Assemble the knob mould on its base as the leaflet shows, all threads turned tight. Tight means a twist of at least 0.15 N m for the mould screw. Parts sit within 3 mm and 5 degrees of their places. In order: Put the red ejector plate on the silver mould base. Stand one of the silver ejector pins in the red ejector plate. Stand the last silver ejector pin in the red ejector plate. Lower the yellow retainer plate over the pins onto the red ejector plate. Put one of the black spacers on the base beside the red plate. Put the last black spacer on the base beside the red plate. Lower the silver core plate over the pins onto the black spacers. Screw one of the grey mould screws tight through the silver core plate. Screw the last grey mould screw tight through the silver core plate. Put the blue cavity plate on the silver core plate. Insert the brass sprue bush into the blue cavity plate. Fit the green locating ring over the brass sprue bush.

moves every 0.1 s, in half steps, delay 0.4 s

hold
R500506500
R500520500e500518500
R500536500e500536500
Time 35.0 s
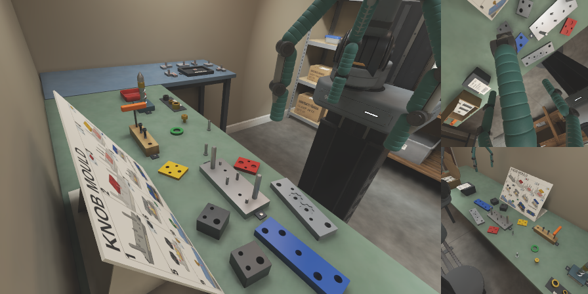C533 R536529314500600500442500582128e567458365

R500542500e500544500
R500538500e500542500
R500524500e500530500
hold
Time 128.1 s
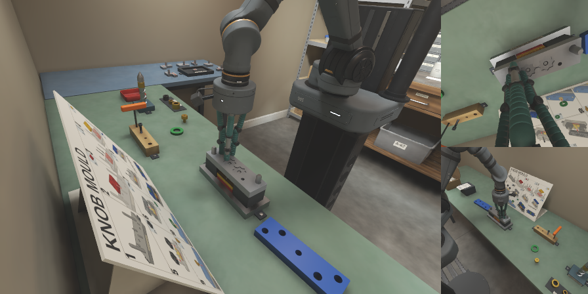C533 R509588380500600501585501447020e547470393

R498500500499392498500
R500500500499392498500
R500500502500392500500
R500500500500390500500
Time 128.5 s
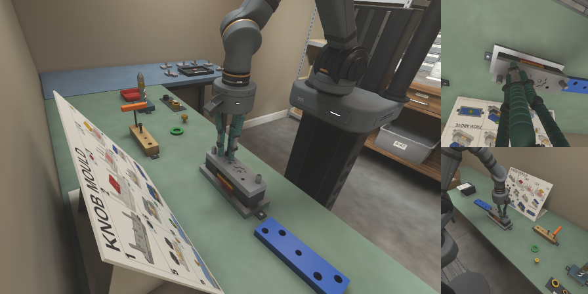C533 R510588380500600501598500520020e545469394

R500500500500390498500
R500500500500392498500
R500500500499392498500
R500500500499392498500
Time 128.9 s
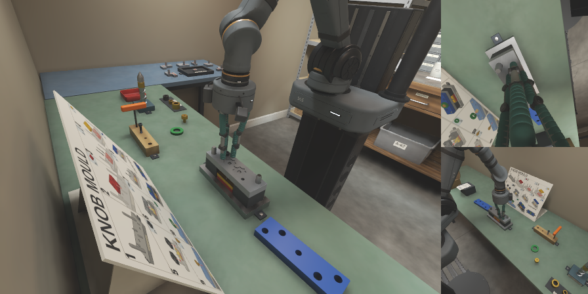C533 R509588380499600501554500584020e544468395

R500500500500392500500
R500500500500392500500
R500500500500392498500
R500500502500392498500
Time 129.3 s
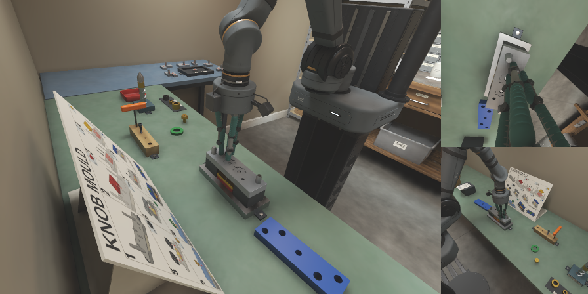C533 R509588380500600501476499597020e542468396

R500502502500392498500
R500500500499392498500
R500500500500392498500
R500500500500392500500
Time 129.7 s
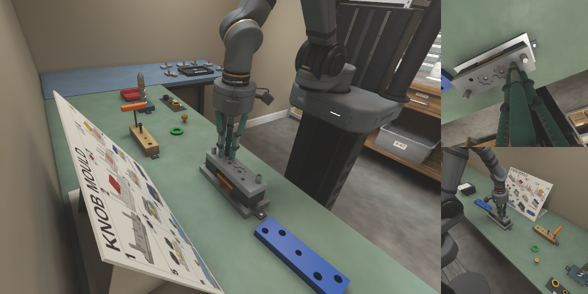C533 R509588380499600501414499550020e540467398

R500500500500392500500
R500500500500392498500
R500500500500392498500
R500500500500392498500
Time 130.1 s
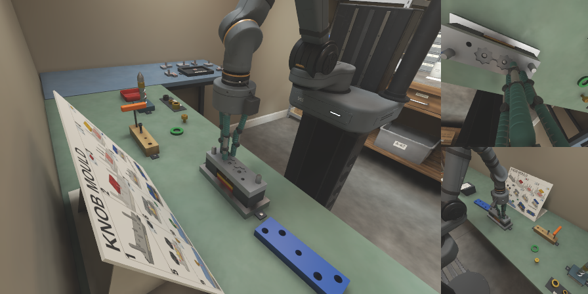C533 R509588380499600501404499473020e538467400

R500500500500392498500
R500500500500392498500
R498500500498398500500
R500500500498436500500
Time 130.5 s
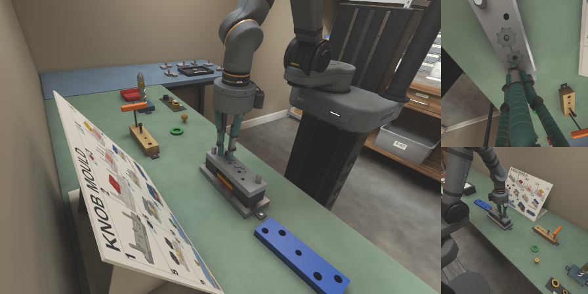C533 R509588380499600501452500412020e537467402

R500500502500476500500
hold
R500500500500502500480
hold
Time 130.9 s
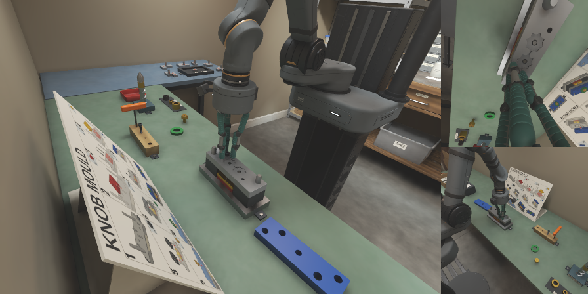C533 R509588380499600500525500403020e536467404

R500500500
hold
hold
hold
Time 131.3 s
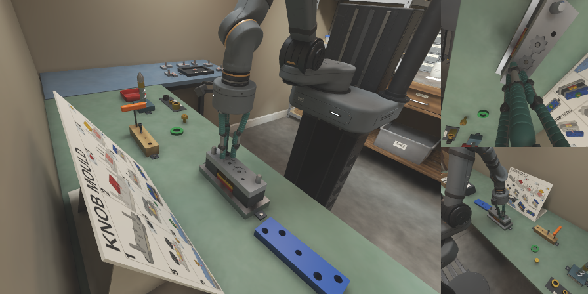C533 R509588380499600500529501404018e536467404

hold
hold
hold
hold
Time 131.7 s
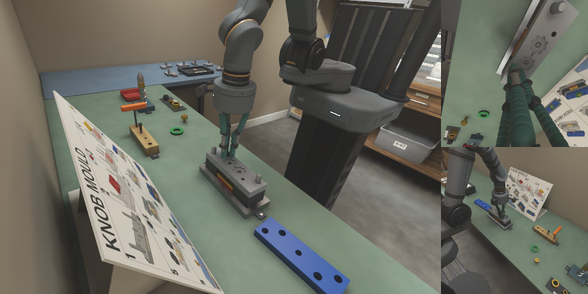C533 R510588380499600500528501404012e535467404

R499500498500544500500
R499500498500588500500e508498485
R499500498500606502500
R499500498500608502500
R499500498500610502500
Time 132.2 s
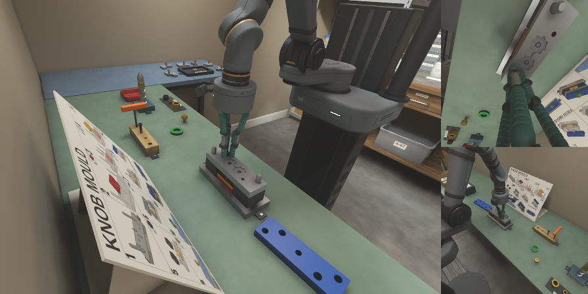C533 R510588380499600501528501404011e535467404

R499500498500610500500
R499500498500608502500
R499500498500608502500
R499500498500610502500
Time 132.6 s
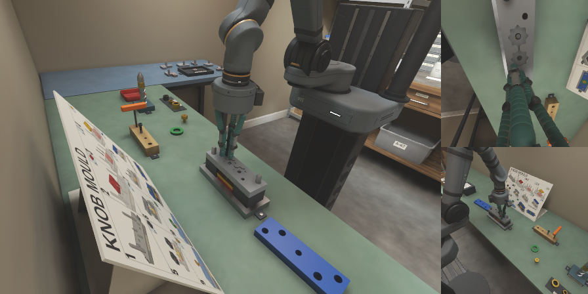C533 R510588380499600501460500408011e537467402

R499500498500610502500
R499500498500608502500
R499500498498608501500
R499500498498608501500
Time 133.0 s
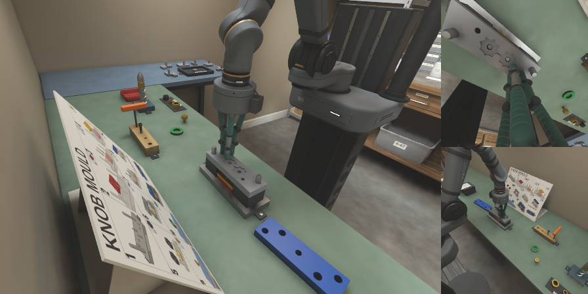C533 R510588380499600501406500465011e538467400

R499500498500608502500
R499500498500608502500
R499500498500608502500
R499500498500608502500
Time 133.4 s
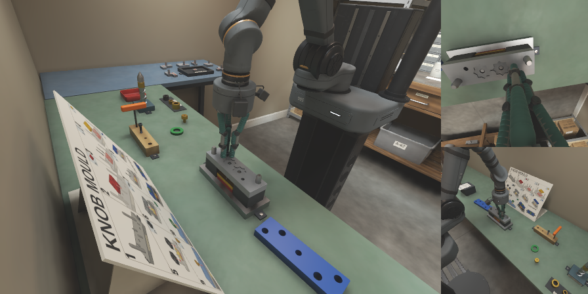C533 R510588380500600501410499544011e540467398

R499500498500608502500
R499500498500608502500
R499500498500608502500
R499498498500608502500
